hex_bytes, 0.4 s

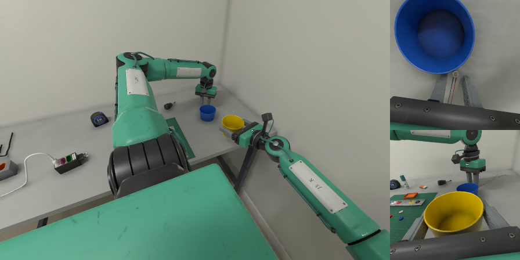R 150 419 484, -57 17 80, 82 -1 58, 88. L 59 509 756, -1 100 0, -94 -1 35, 28. Camera 535, 0 68 73, 100 0 0

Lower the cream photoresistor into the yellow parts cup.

8008008008008008004A182380E843800800800BE3
